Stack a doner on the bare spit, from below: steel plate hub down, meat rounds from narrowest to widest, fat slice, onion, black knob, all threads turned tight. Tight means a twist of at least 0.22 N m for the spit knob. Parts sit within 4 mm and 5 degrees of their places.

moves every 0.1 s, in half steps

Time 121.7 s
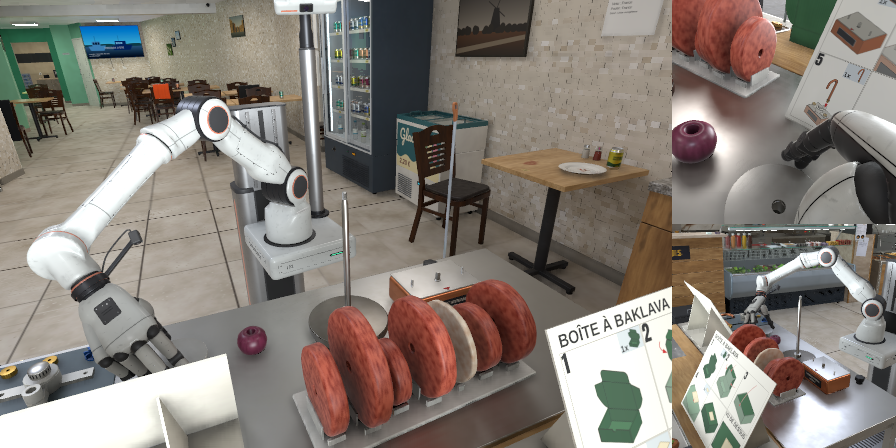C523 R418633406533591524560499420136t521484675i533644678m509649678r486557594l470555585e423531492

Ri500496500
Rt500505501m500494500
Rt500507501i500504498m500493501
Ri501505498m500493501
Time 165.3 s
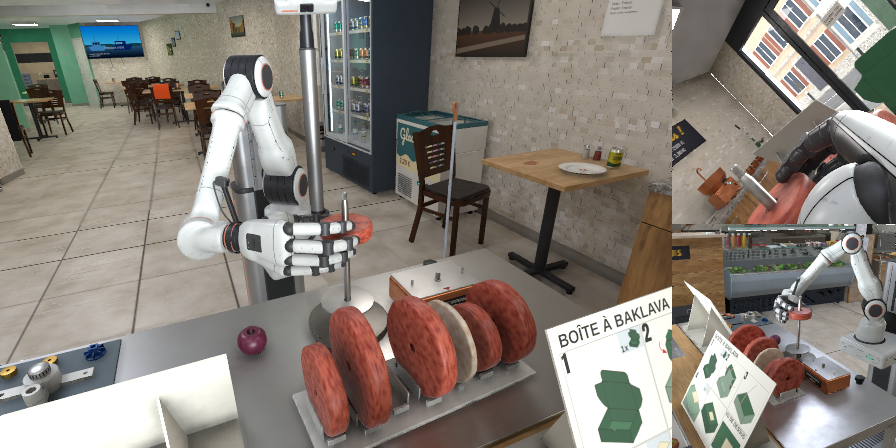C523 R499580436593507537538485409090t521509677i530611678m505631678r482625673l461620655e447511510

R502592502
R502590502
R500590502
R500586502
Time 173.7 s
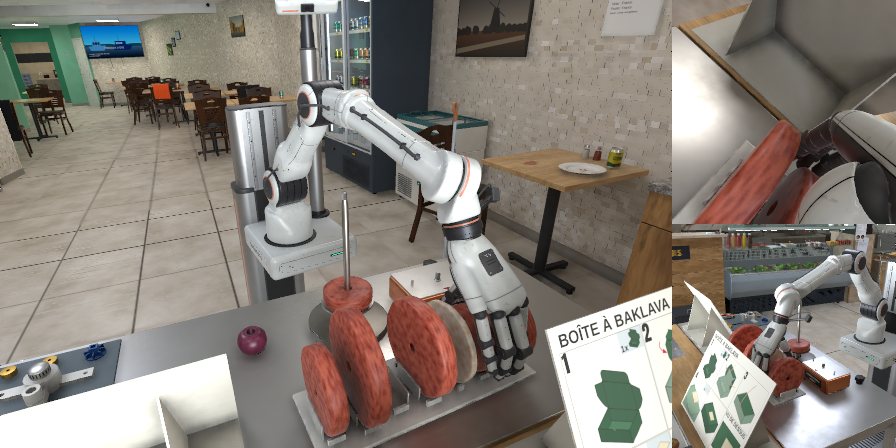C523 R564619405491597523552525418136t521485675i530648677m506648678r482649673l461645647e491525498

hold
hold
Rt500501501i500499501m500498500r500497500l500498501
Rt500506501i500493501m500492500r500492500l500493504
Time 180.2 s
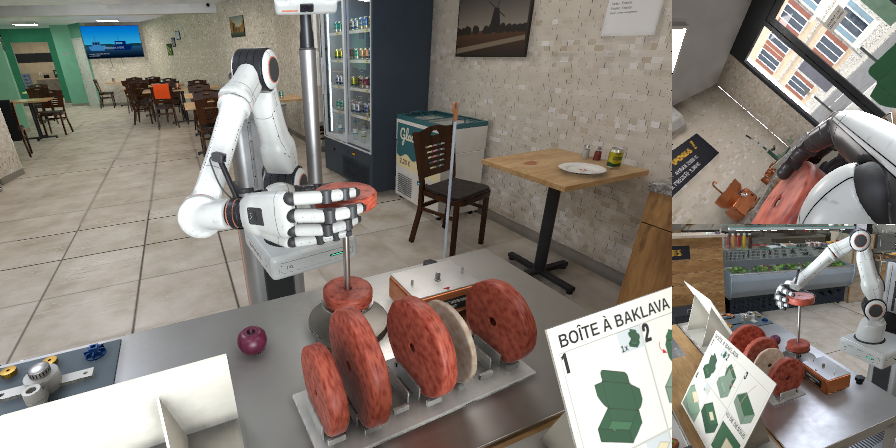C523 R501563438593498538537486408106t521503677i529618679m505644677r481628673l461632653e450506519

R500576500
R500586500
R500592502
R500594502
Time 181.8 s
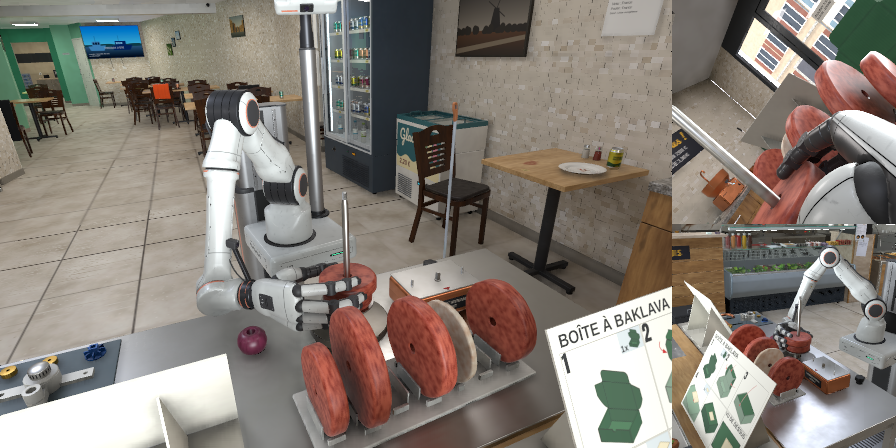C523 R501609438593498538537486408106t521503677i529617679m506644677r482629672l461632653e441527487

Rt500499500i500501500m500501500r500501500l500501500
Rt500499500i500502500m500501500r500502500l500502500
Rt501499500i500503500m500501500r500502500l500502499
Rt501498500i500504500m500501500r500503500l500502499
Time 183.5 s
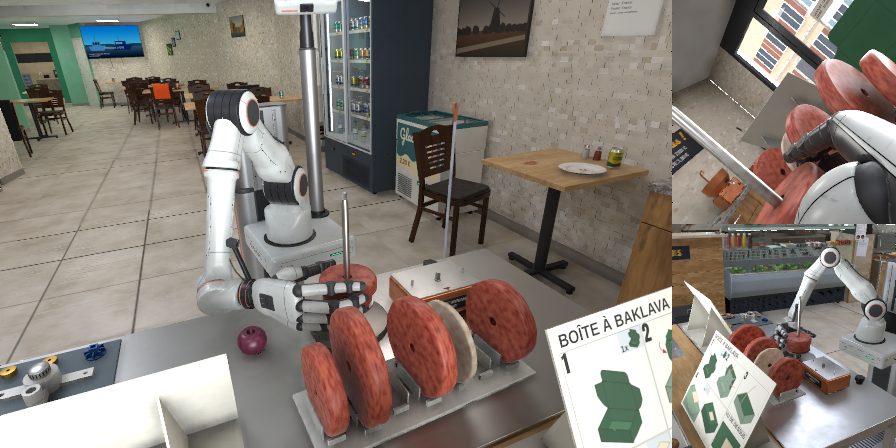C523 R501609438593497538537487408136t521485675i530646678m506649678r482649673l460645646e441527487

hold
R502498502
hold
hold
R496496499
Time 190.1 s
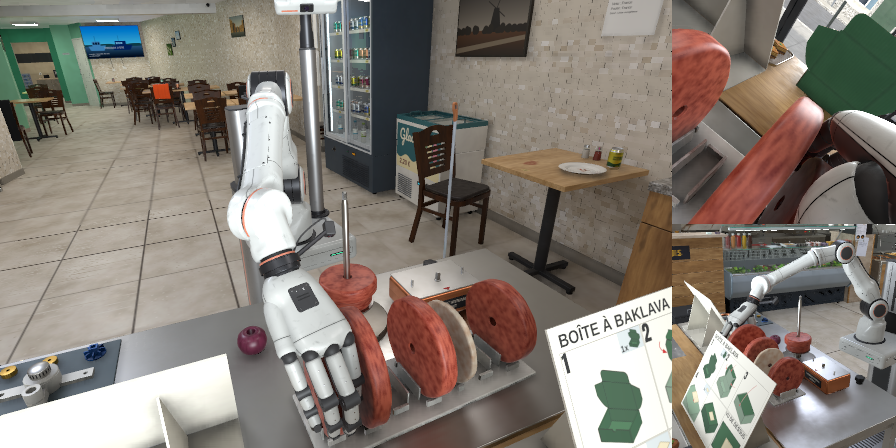C523 R496619375505600502553499415121t523490677i530616680m505648678r482645672l460635652e462519495

Rt497531504
R500496498
R500478500
R500456500
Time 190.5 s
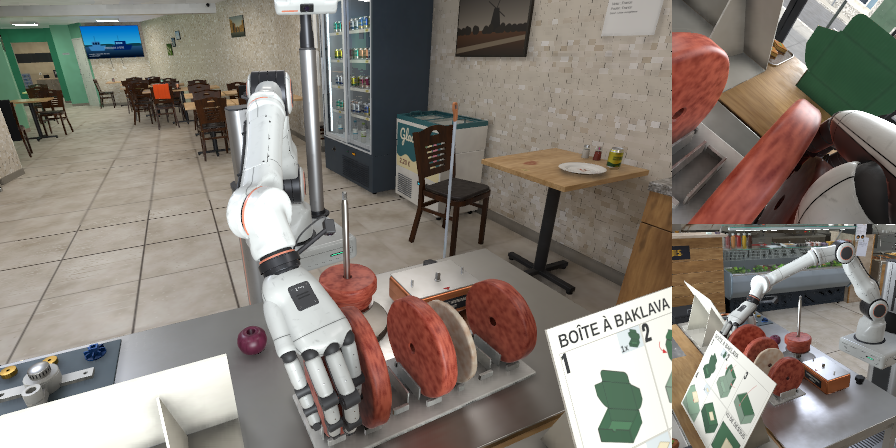C523 R496618375505600502553499415119t524492677i530616680m504649677r482646672l461634653e462518496

R500430500t495527504m502478501
R500414502
R499408504
R500410502
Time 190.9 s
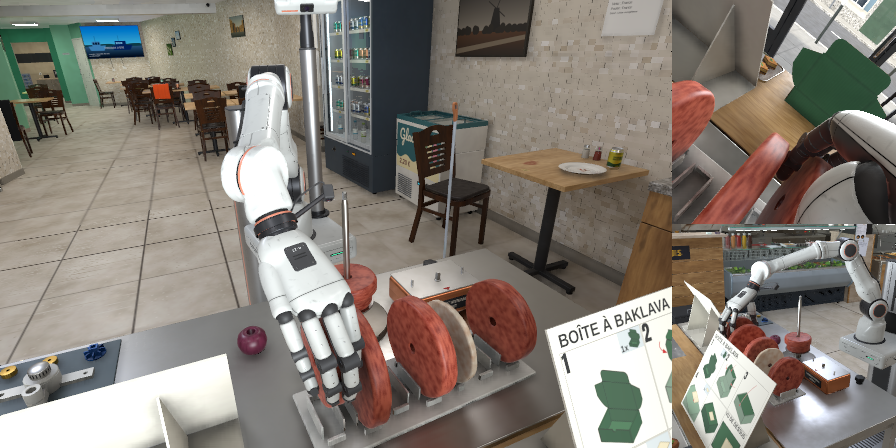C523 R496600375506600501553498415121t523491677i530616680m505650677r482646672l461634653e462515500

R498414502
R498414502
R497412506503500496500
R499412510506500489500
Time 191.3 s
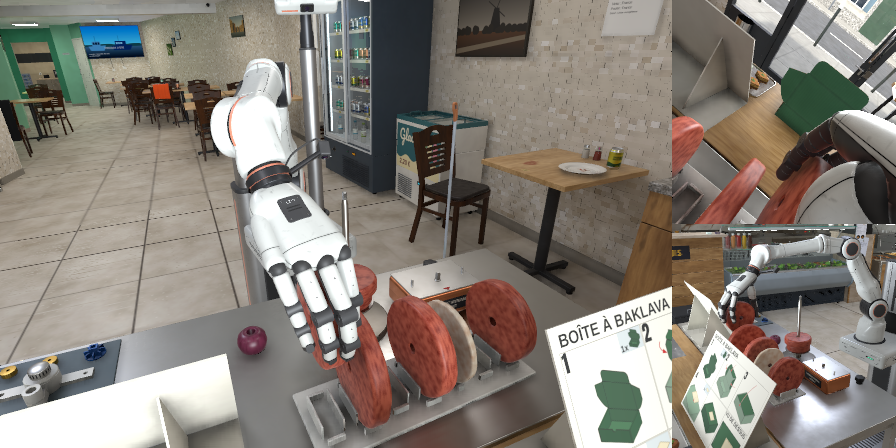C523 R496585375507600502553498415121t523491677i530616680m505650677r482646672l461634653e461514502

R496418516509500479500
R495422520512500469500t495527504r502490502
R493428521515500466500
R493434523515500464500
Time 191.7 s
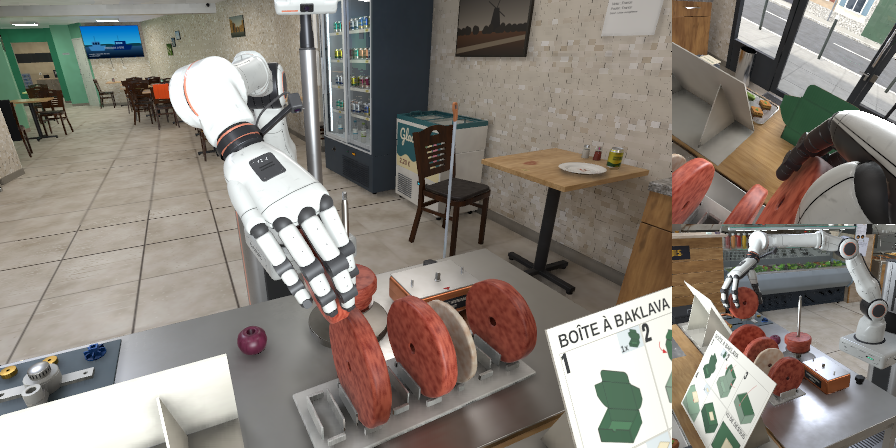C523 R496567379529595511552494415121t521491677i530616680m505650677r482647672l461634653e458514502

R495438523517502464500
R497438524517502464500
R497438524515500464500
R495440523515500464500
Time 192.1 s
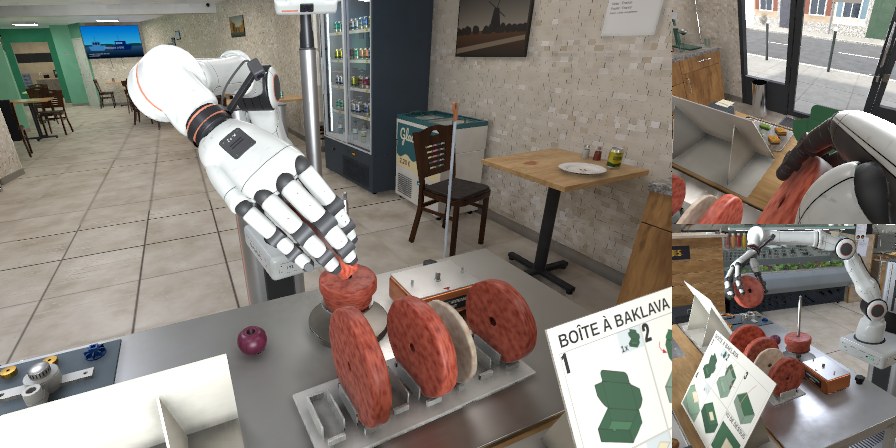C523 R497553384553582521549491413121t521491677i530616680m505650677r482647672l461634653e453515500

R496442526517500464500
R498446530517500464500
R499452534515500466500
R500456540515500464500
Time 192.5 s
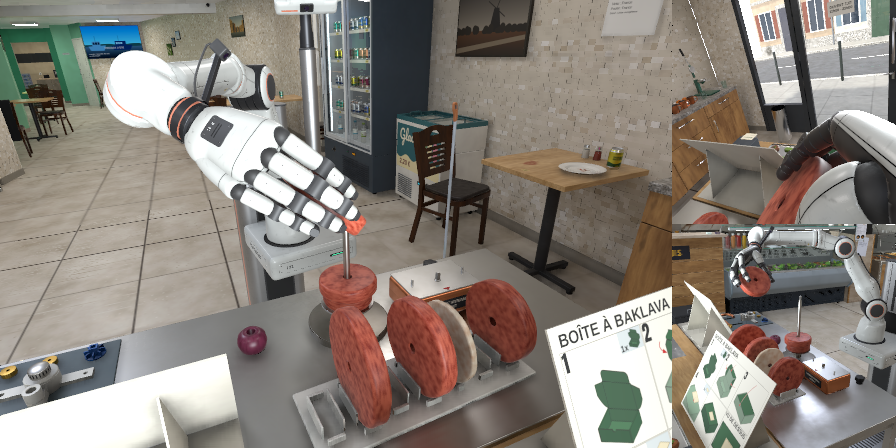C523 R497541391572563529546488412121t520491677i530616680m505650677r482647672l461634653e450515501

R502466547515500464500t499527504r501489502
R503474553515500466500
R505484563517500466500
R508496572517500464500
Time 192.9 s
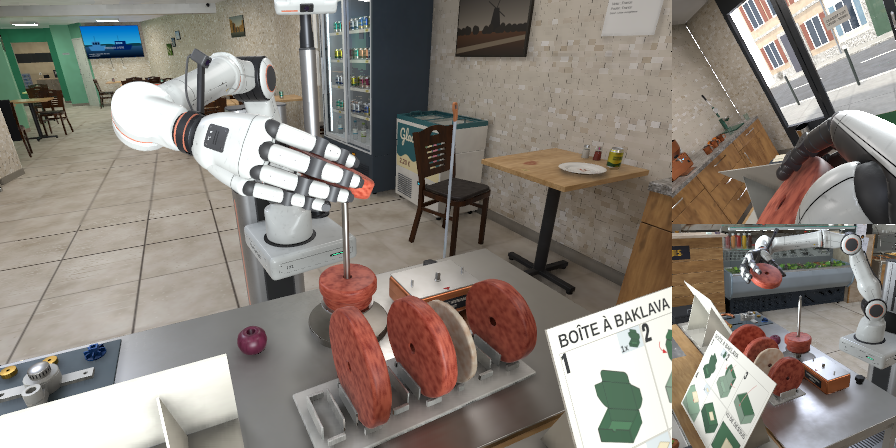C523 R498536401584542534542487410120t520491677i530616680m505650677r482647672l461634653e450511509

R511510584515498466500
R511522594515498466500
R514530603517498466500
R514534603515496468500
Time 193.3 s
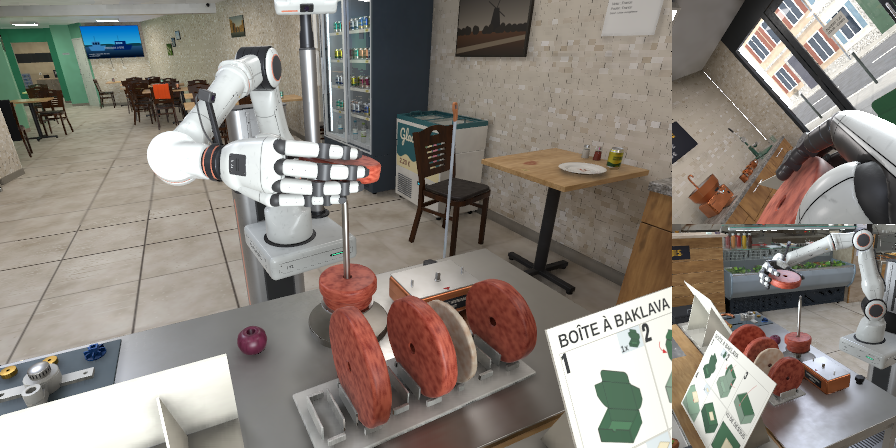C523 R501540424593511536537487408120t520491677i530616680m505650677r482647672l461634653e452505523

R514540591512496471500
R510546570511496477500
R506548543508494487500t500525504m502477501
R503542519503494494500
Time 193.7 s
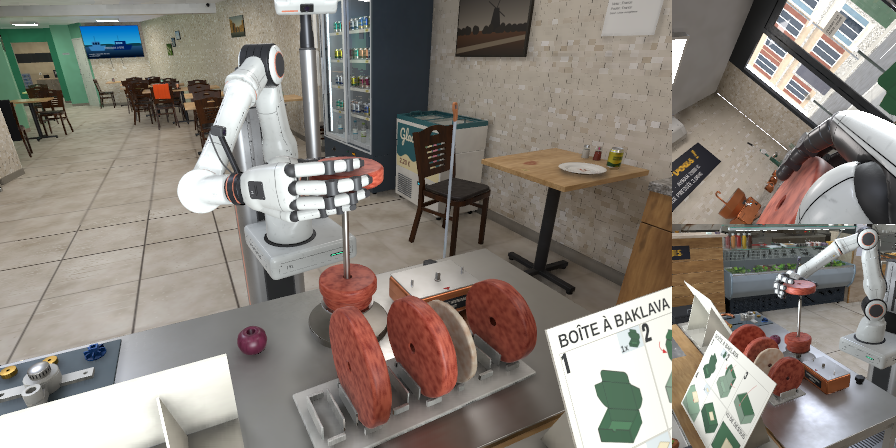C523 R503547436593495536535488407120t520491677i530616680m505650677r482647672l461634653e453504528

R501526506
hold
R500498502
hold
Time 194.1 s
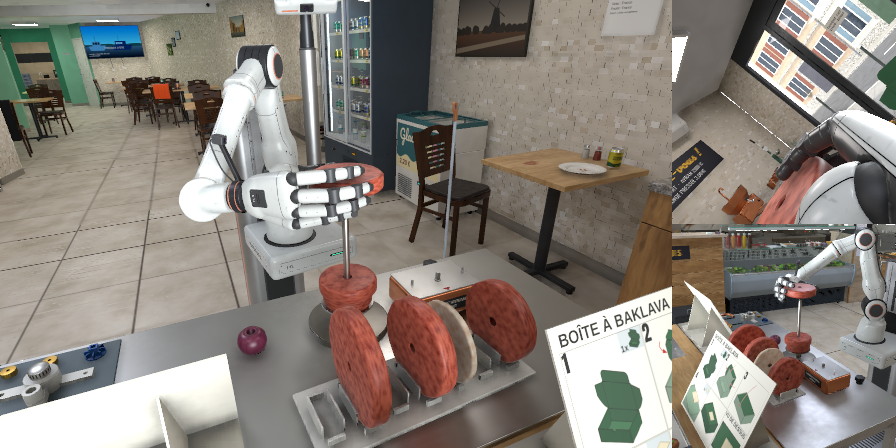C523 R503551437592494538537488408120t521491677i530616680m505650677r482646672l461634653e452504525

R500500502
R497508508498500500500
R493516509496500497500r501489503
R493520507
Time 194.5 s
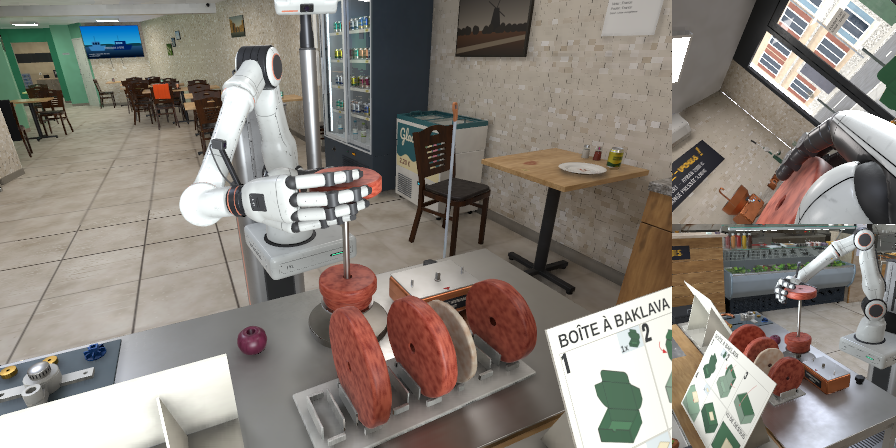C523 R502553438593494538536486408120t521491677i530616680m505650677r481646673l461634653e452505524

R497520504
R500520502t499525504r501491502
R500520502
R500526502
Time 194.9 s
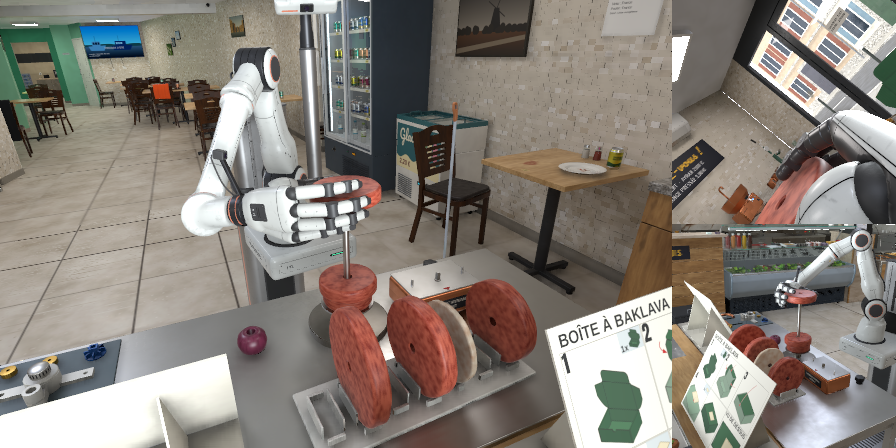C523 R502558438592494538537486408120t521491677i530616680m505650677r481646673l461634653e451506521

R500534502
R500552502
R500574500
R500588500
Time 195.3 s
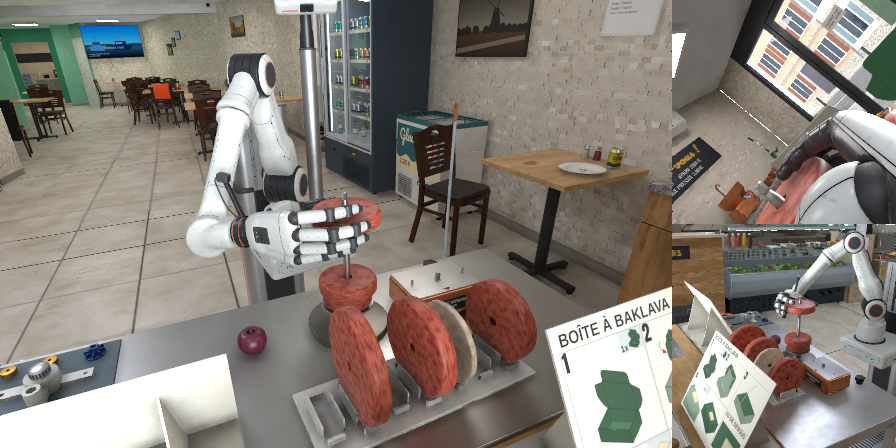C523 R502570438592494538537486408120t521491677i530616680m505650677r481646673l461634653e449509513

R500592502
R500594502
R500590500
R500576502
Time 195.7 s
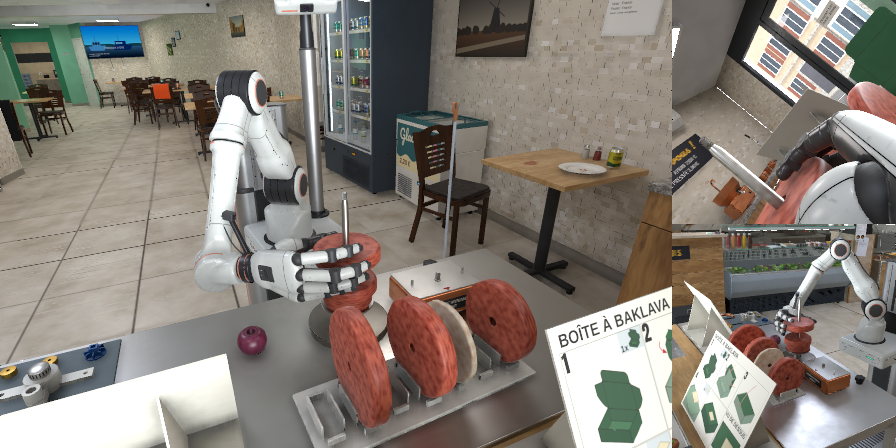C523 R502592438592494538537486408120t521491677i530616680m505649678r481646673l461634653e445518498

R500556502
R500538502t499525504m502476501l500498501
R500526502
R500512502
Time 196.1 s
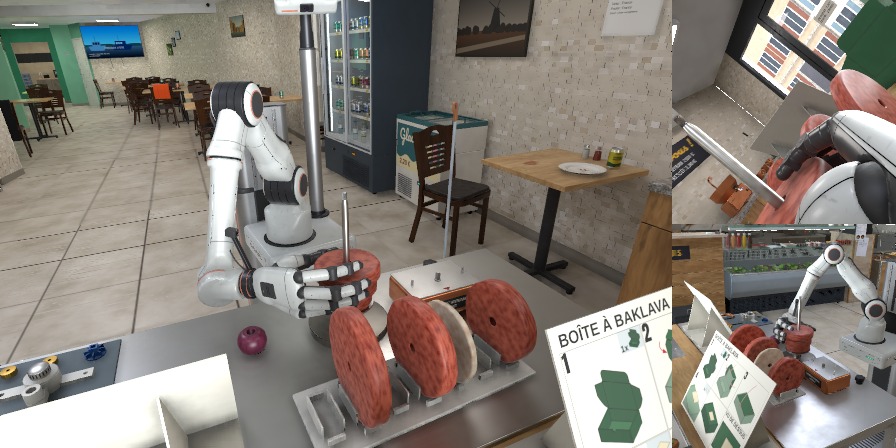C523 R502601438592494538537486408120t521491677i530616680m505649678r481646673l461634652e443523491

hold
hold
Rt499518504m502484502r501493502
Rt500506502m501494501r500498501l500499500
Rt501500500m500501500r500501500l500501500
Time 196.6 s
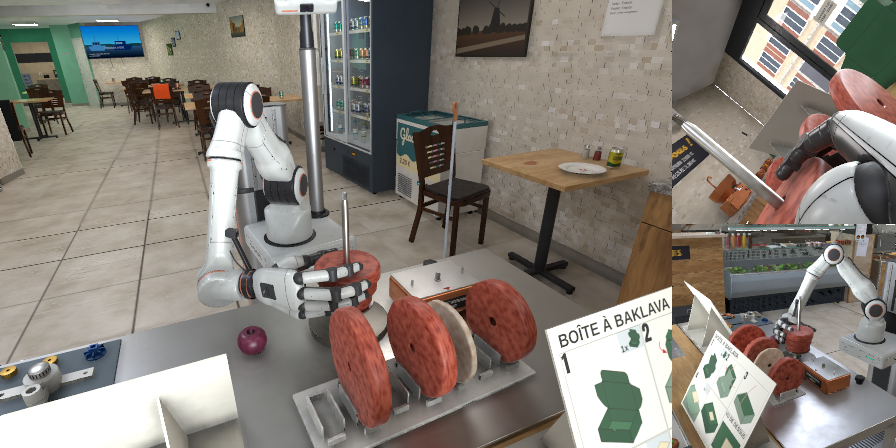C523 R502601438592494538537486408122t521489677i530616680m505650678r481647673l461633653e443523491

Rt501500500i500502500m500501499r500501500l500502499
Rt501500500i500503500m500502498r500502500l500503499
Rt501499500i500504500m500502498r500502500l500503499
R502500502t501495499i500508500m501505497r500505498l500505498
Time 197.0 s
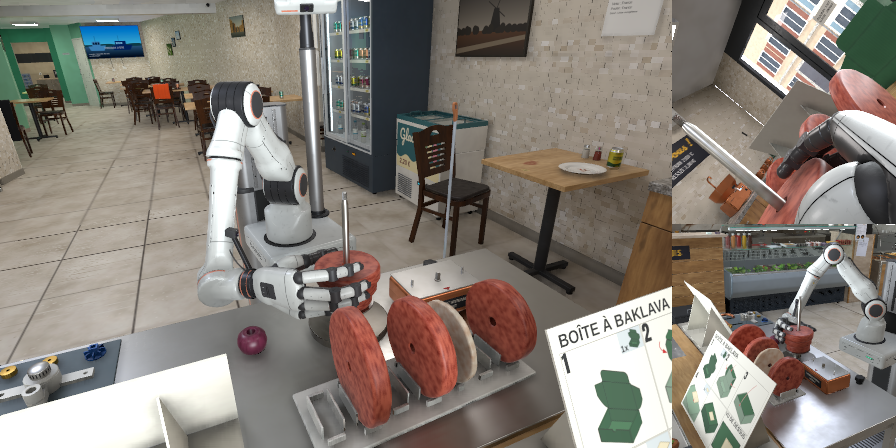C523 R502601438592494538537486408129t521487676i530620680m504653676r481650673l461637651e443523491

Rt500487494i500520499m501510493r501510494l499513493
Rt500485490i500520499m501512492r501512492l500512493
Rt500491494i500526494m501507495r501508495l500508495
Rt500499499i500518494m500501500r500502499l500505497
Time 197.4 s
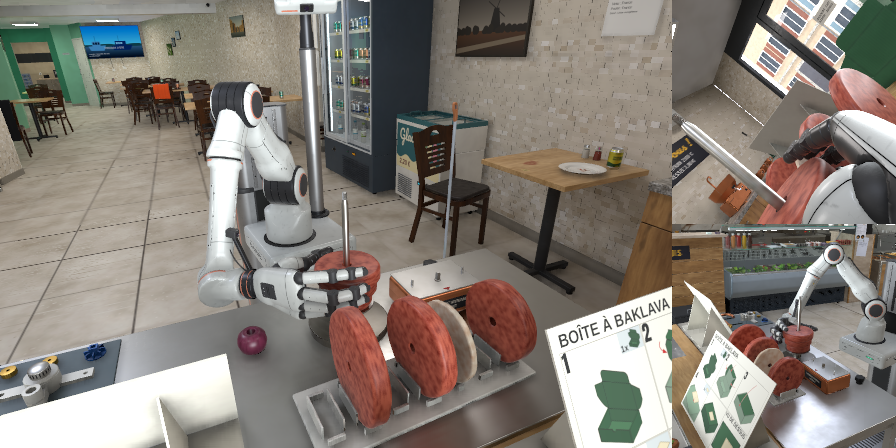C523 R502601438592494538537486408136t522473668i530649676m506665668r482662665l462646646e443523491

Rt503503503m500497503r500497502
Rt503503503m500496503r500496503l499505497
Rt499502501m500496502r500497502l499504497
Rm500496503l499503498
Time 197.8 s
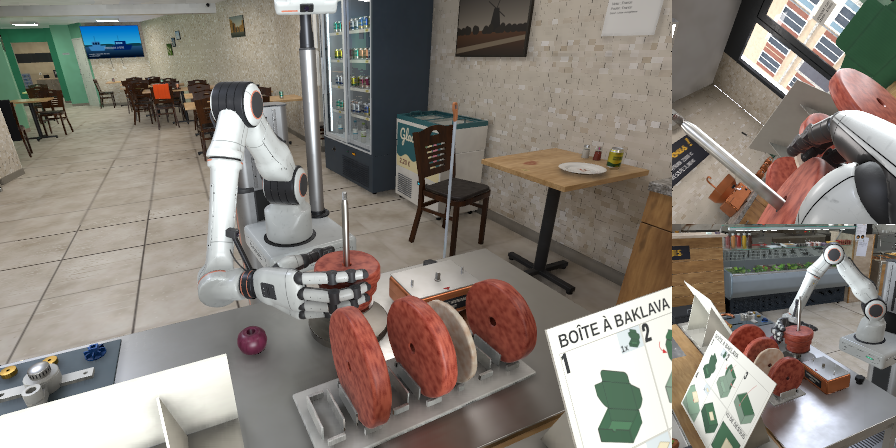C523 R502601438592494538537486408136t523477671i530655673m506660671r482658668l461651643e443523491

Rm500496503
Rl499504497
Rl499502499
hold
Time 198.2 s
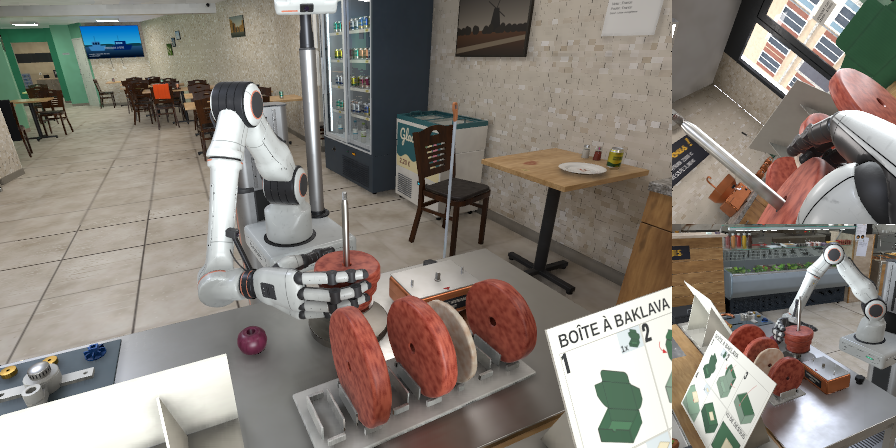C523 R502601438592494538537486408136t522477671i530655673m506656674r482658668l461653642e443523491

R496496501
R479484493
R458468486
R437452477
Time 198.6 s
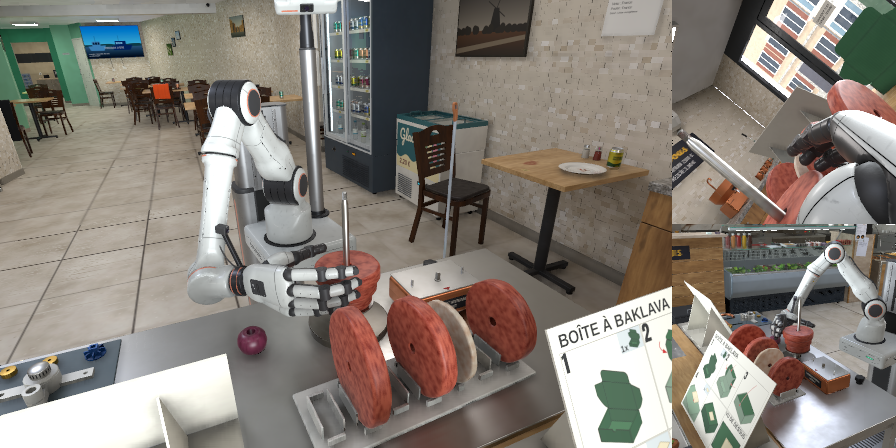C523 R496596435592494538537486408136t522477671i530655673m506656674r482657668l460654641e442522493

R431438474502502500500t500502502i500497502m500497502r500497502l500493505
R459422476505510509500t500508505i500491505m500491504r500492504l500489507
R496408483508516515500t500512505i500487504m500487503r500488504l501488507
R527408494509520519500t500513504i500488503m500488502r500488502
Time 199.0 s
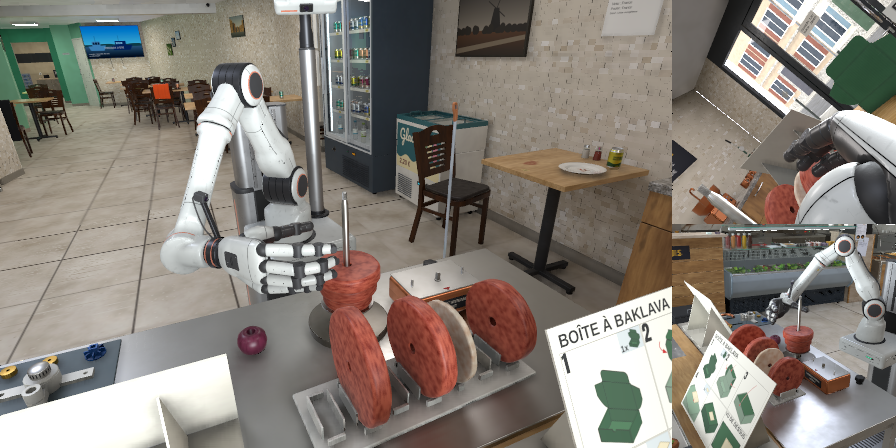C523 R490580430595500530530493405136t522486676i530644678m506645678r482647672l461642649e442514505

R543416498509522521500t500510502i500492501m500490501r500490501l500494503
R551420499509522521500i500491500m500488500r500488500l500491504
R553418499511522522500t500503500i500488500m500489500r500488500l500490504
R553418499511524524500t500507500i500489500m500489500r500488500l500490504
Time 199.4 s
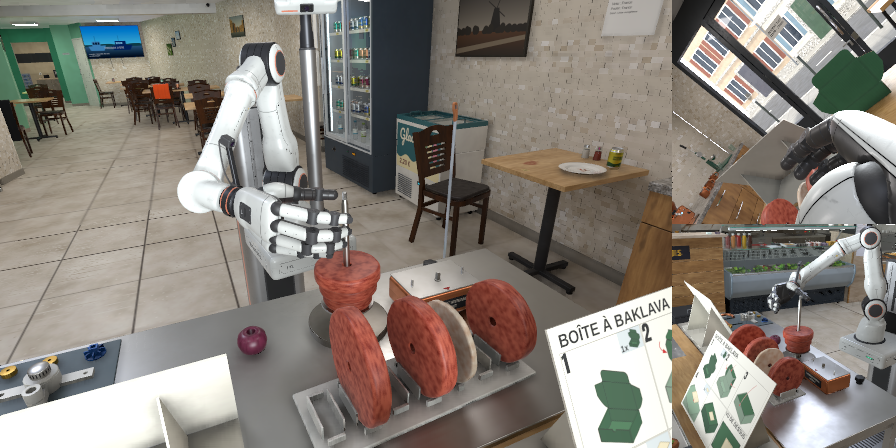C523 R500564428598514515515505401114t522495677i530630678m506631678r482631673l461631654e453503532

R555414500511526526500t500510500i500488500m500488500r500488500l500491502
R557412500511526526500t500510500i500488500m500488500r500488500l500488501
R557412498511526526500t500509500i500489500m500488500r500488500l500488500
R553422497511524524500t500509500i500488500m500488500r500488500l500490500
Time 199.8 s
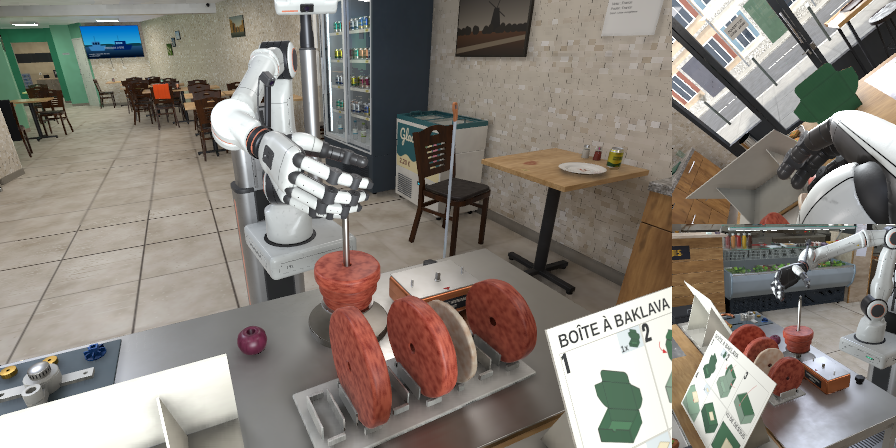C523 R510549427596529502498514401089t522507677i530617678m506617678r482617673l461617655e459502558

R549432497509524521500t500509500i500489500m500489500r500489500l500496500
R547448496507522521500t499509500i500495500m500495500r500495500l500496500
R545458496507520519500t500510500i500497500m500497500r500497500
R541468496508520517500t500511500
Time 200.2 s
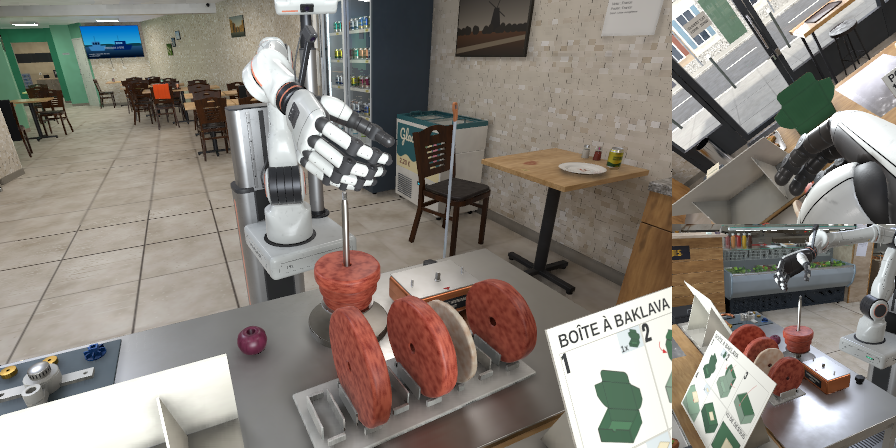C523 R520538426589544490480520404067t521519677i530607678m506607678r482608673l461610655e455504567

R541476496508518517500t500502500i500497500m500498500
R541484496508518517500t500510498i500493499m500496499
R541492494508518517500t500502500i501500500m500500499
R541500494508518517500t500502500i500503500m500502500
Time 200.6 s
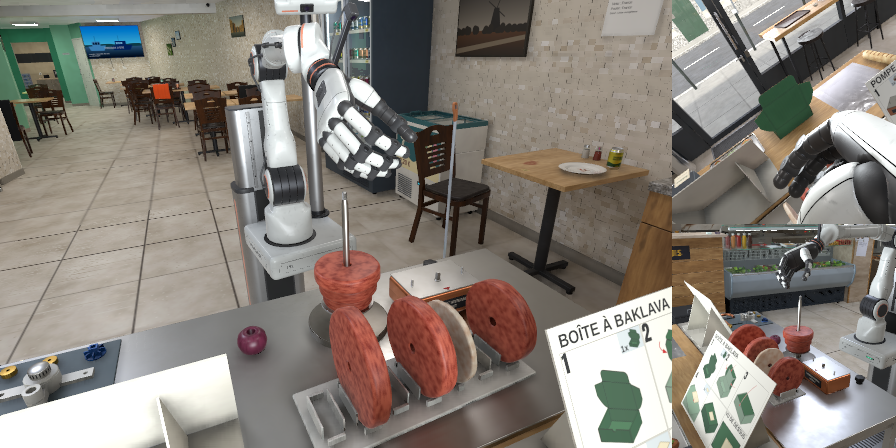C523 R529535424581556482464522409053t522528676i530602678m506604677r482607673l461610655e452503565

R543510494510518517500
R546518492510520517500
R552530491511522520500
R556544492511522524500
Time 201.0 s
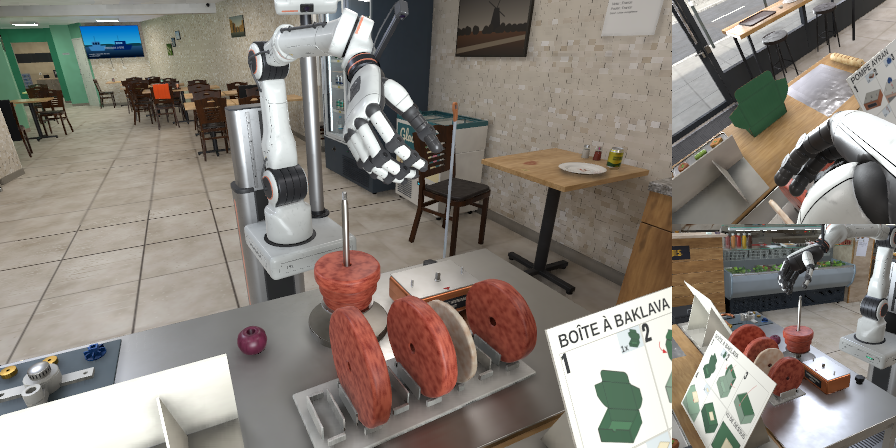C523 R540541422566570474446522419058t521527677i530606678m506606678r482607673l461610655e453502555

R560560490511524524500
R562570490513524524500
R562578488513524524500
R560580488513522522500
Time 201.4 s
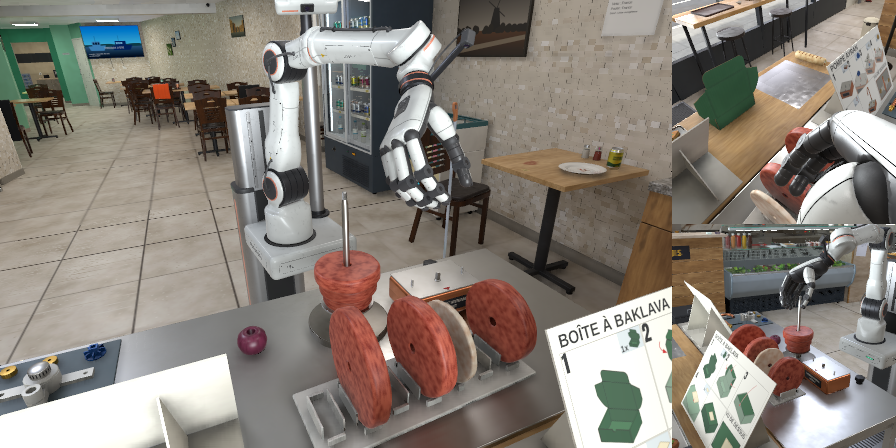C523 R552556420547583470428516432058t521527677i530606678m506606678r482607673l461610655e467502539

R560582490515522522500
R560580490515524522500
R558578490513524522500
R554578491511520522500
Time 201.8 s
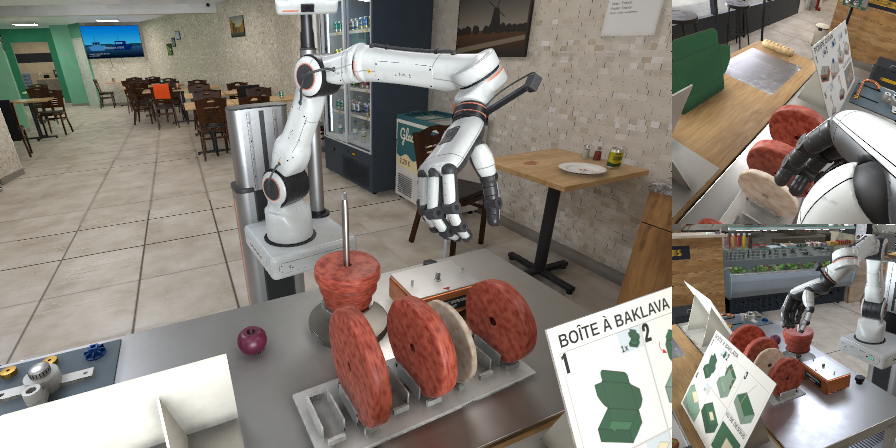C523 R564573418526593472415508448058t521527677i530606678m506606678r482607673l461610655e489511523

R550578491511518520500
R546578488512518518500
R534572487509512511500
R518564486505506505500
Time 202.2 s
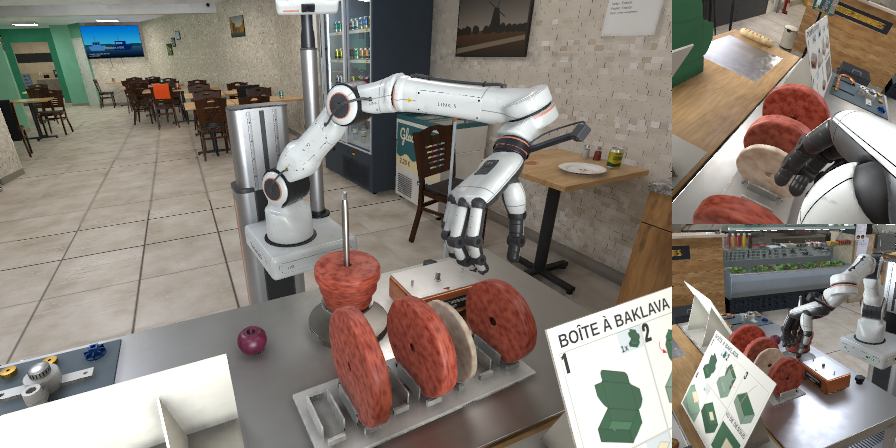C523 R573590416511596476409500458058t521527677i530606678m506606678r482607673l461610655e509527511

R503540490502502500500
hold
R496500501
hold
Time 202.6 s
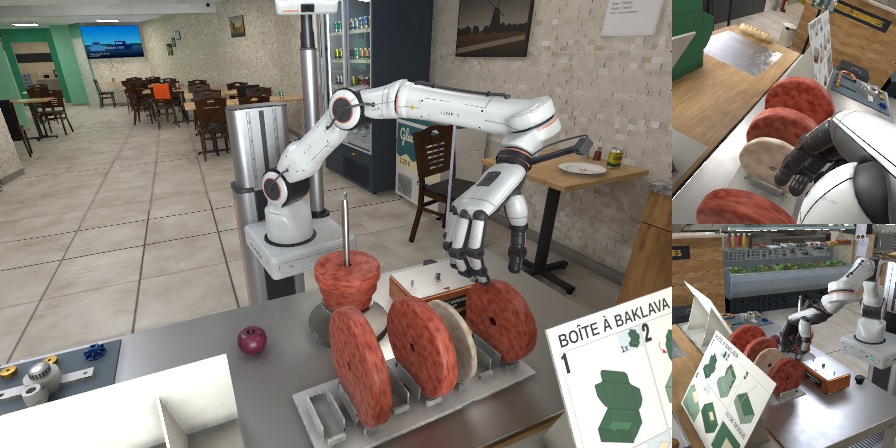C523 R573593415511597476409501458058t521527677i530606678m506606678r482607673l461610655e510530510

hold
hold
R496498499
R494498499
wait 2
